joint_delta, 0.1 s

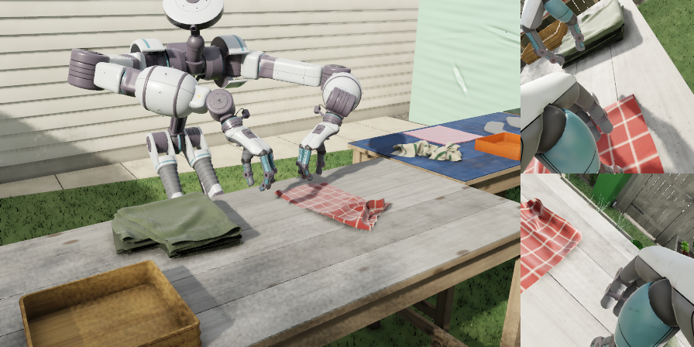R joints 132 41 -110 92 65 -46 50, 897 -151 907, 8 0 -100, 96 26 7, 41, tips 22 27 153, 30 88 154, 6 88 155. L joints 112 40 -84 83 106 -59 -41, 825 105 868, 0 0 -100, -23 97 0, 46, tips 21 -25 153, 30 -92 154, 6 -91 154. Torso joints 365. Base. Camera 2004 -803 1383, -81 48 -33, 52 86 -2

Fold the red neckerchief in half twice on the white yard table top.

R500501500502501499500499t500499500i500501500m500500500 L491497505502510487472499t500501500i500499500m500500500
